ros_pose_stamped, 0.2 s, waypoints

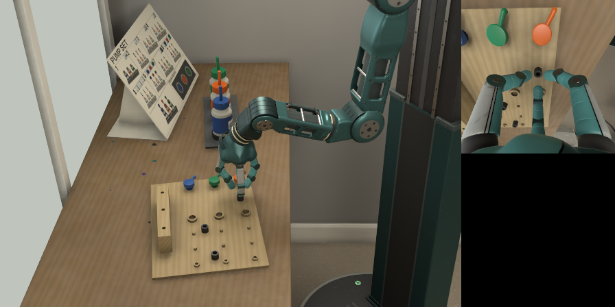R 404 -135 52, 0 0 -100, -57 82 1, 25, tips 0 -21 152, 18 10 152, -18 11 152. Base. Camera 1084 1072 1094, -40 -73 -56, -86 51 -5
pose: {position: {x: 0.4042, y: -0.1352, z: 0.0520}, orientation: {x: 0.300, y: -0.954, z: -0.003, w: 0.001}}
gripper: {position: 0.0254}
thumb: {thumb_x: 0.0000, thumb_y: -0.0212, thumb_z: 0.1520}
index: {index_x: 0.0179, index_y: 0.0103, index_z: 0.1524}
middle: {middle_x: -0.0184, middle_y: 0.0106, middle_z: 0.1524}
base: {forward: 0.0000, left: 0.0000, turn_left: 0.000}

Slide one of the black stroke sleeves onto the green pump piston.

pose: {position: {x: 0.4035, y: -0.1352, z: 0.0357}, orientation: {x: 0.300, y: -0.954, z: -0.002, w: 0.001}}
gripper: {position: 0.0256}
thumb: {thumb_x: 0.0000, thumb_y: -0.0213, thumb_z: 0.1521}
index: {index_x: 0.0180, index_y: 0.0109, index_z: 0.1525}
middle: {middle_x: -0.0180, middle_y: 0.0105, middle_z: 0.1523}
base: {forward: 0.0001, left: 0.0000, turn_left: 0.000}
